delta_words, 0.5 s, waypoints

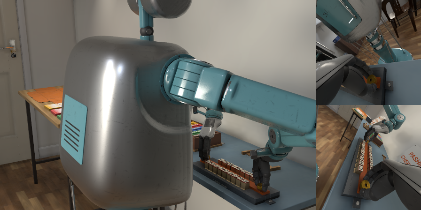R 306 542 1139, 0 100 2, -10 -2 99, 23, tips 15 28 124, 24 65 126, 6 66 125. L 164 542 1392, -1 100 -3, 33 3 94, 22, tips 15 -27 124, 24 -65 125, 7 -65 125. Base. Camera 589, -1 24 97, 100 3 0

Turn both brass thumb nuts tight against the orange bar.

R right 2 away 1 cw 53 close 15t501510498i499495499m500496499 L down 1 tipaway 1 cw 49 close 15t501490498i499505499m500505499 B500500500
